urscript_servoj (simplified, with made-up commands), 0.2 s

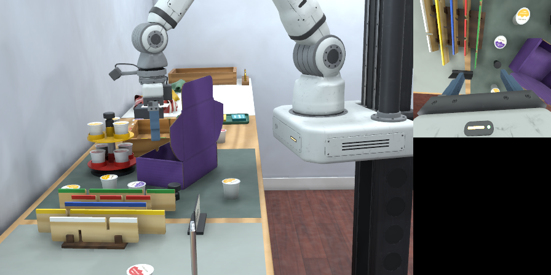R joints -18 29 110 0 41 22, 536 152 206, 0 0 -100, -7 -100 0, 84. Torso joints 583. Base. Camera 619 1427 509, -16 -96 -25, -98 17 -3
servoj([-0.3093, 0.5109, 1.9145, -0.0007, 0.7187, 0.3848])
rq_move(60)
set_torso([0.583])
set_base([0.000, 0.000, 0.0000])

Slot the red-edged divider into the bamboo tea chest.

servoj([-0.3086, 0.6610, 1.7492, 0.0007, 0.7296, 0.4623])
rq_move(142)
